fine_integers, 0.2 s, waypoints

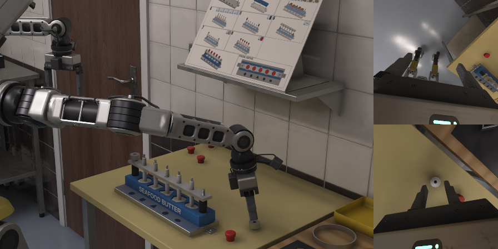R 204 -782 53, 9 -17 -98, -91 -42 0, 41. L 401 -48 248, 0 0 -100, 0 -100 0, 110. Base. Camera -1106 -1205 757, 86 40 -32, 43 -90 0
20361,-78231,5305,25541,-16290,2550,4132,40099,-4832,24810,31405,31,14,11000,0,0,0

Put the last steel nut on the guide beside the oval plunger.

20442,-78239,5253,25503,-16232,2662,4132,40090,-4819,24812,31409,32,9,11000,2,0,-1
